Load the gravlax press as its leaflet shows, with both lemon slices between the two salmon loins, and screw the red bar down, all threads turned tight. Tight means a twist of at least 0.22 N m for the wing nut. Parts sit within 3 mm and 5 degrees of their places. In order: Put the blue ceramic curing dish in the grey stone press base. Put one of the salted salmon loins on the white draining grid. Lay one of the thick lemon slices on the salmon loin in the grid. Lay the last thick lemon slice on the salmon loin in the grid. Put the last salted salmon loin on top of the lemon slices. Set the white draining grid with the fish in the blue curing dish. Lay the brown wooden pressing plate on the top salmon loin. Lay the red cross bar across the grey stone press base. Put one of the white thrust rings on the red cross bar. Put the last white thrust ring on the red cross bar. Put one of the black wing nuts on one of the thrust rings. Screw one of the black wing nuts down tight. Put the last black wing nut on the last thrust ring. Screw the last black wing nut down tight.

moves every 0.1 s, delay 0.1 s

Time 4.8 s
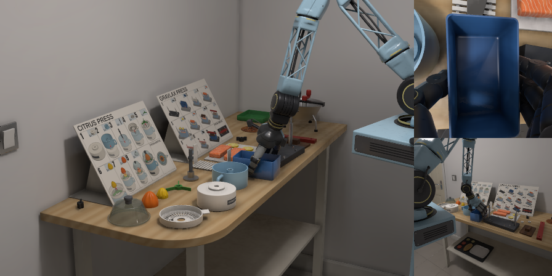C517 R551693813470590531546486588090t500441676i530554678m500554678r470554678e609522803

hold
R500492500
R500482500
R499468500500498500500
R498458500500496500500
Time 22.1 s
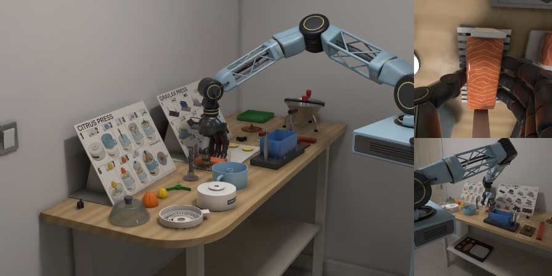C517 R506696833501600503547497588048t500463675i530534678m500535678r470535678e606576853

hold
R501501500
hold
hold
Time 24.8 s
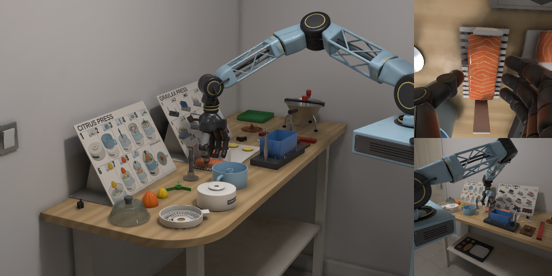C517 R506692833501600503547497588060t500457676i530542679m500541679r470542679e607573853

Rt500460496i500562478m500537496r500556481
Rt500477495i500530485r500537479
Rt500490496i500515488r500520485
Ri500507494
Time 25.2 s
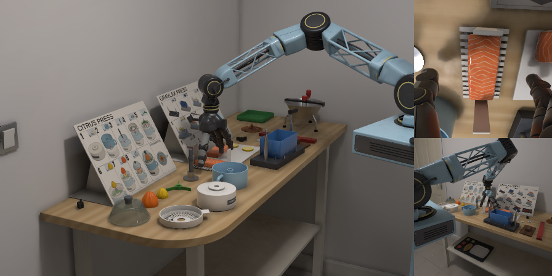C517 R506692833501600503547497588152t500411678i530617663m500587679r470614665e607573853

Rm500501500r500505496
R503497504t500501499m500496500
R509492512501500501500t500506500m500492500
R517487522502501504500t500509500m500490500
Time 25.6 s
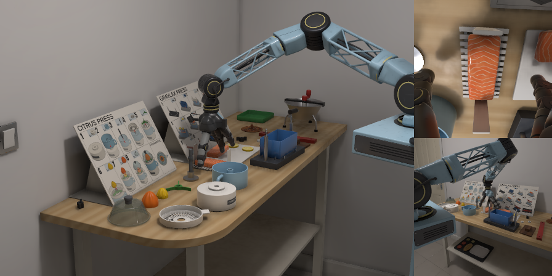C517 R506691833501600503547497588152t500409676i530625657m500590678r470625657e608573853

R524485531504503509500t500510500m500490500
R529487537505505512500t500510500m500490500
R531491540506506513500t500508500m500489500
R531495541504507510500t500507500m500489500
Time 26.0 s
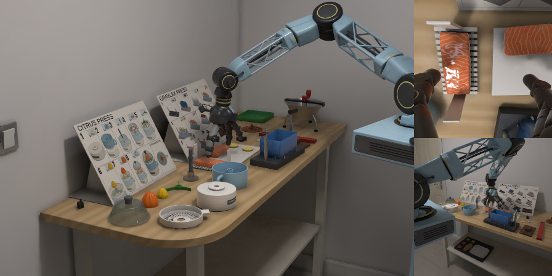C517 R514686843492599508550497587136t500419676i530625657m500578678r470625657e622563859

R530498541501507505500t500506500m500489500
R530500542498507498500t500507500m500489500
R529501542494507492500t500507500m500489500
R527501541492506490500t500508499m500488500
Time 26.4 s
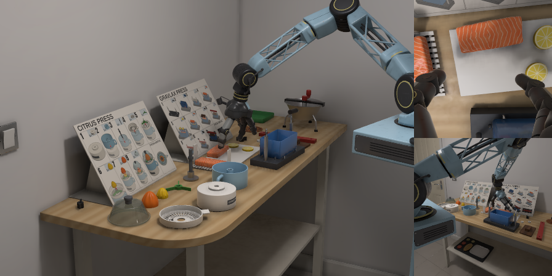C517 R529684863483598513559500580111t500428677i530625657m500563678r470625657e638557864

R526501540491504489500t500508499m500488500
R522499535493502491500t500509500m500488497
R517499526496501494500t500509500m500489492
R511499515498500497500t500509500m500489487
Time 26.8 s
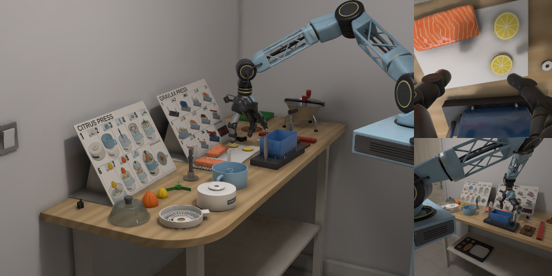C517 R539685879496600503565500576091t500436676i530625657m500550678r470625657e645564870

Rt500510500m500495493
Rt500509500m500497493
Rt500510496
Rt500510491m500499497
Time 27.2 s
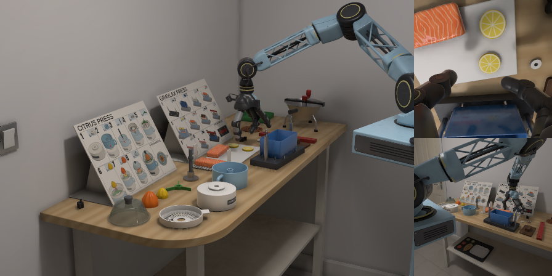C517 R543684884500600500565500576068t500447676i530625657m500538667r470625657e647566871

Rt500511486
Rt500505498i500499501m500497499r500499502
R500501500t500498502i500500499m500500499r500500501
R501507502t500500498i500500499
